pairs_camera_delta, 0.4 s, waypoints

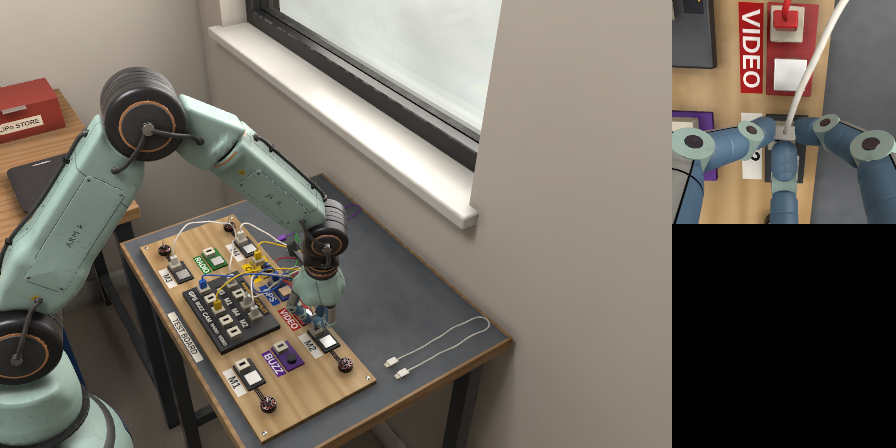R -40 180 1212, -9 69 72, 99 0 13, 8, tips 0 -14 146, 12 8 146, -7 4 141. Base. Camera 934, 0 -79 -61

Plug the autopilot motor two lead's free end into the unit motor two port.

position x=+4 y=+6 z=-3 grip=-8 thumb thumb_x=+0 thumb_y=+5 thumb_z=-2 index index_x=-5 index_y=-9 index_z=-4 middle middle_x=-2 middle_y=+1 middle_z=+2 | base forward=+0 left=+0 turn_left=+0.0
